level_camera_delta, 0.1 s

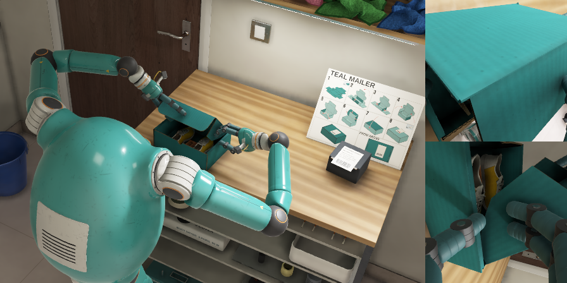R 103 1273 1539, -78 38 50, -32 -92 20, 20, tips 0 -19 146, 12 18 147, -12 18 147. L -66 1221 1617, 71 69 -11, 39 -53 -75, 126, tips 0 75 145, 12 -74 146, -12 -73 146. Base. Camera 2261, 4 64 77, 100 -6 0

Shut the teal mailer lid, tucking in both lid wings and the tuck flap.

R499506498500500500501t500500500i500500500m500502501 L499508496504502499491t500497501i500505502m500500500 B500500500
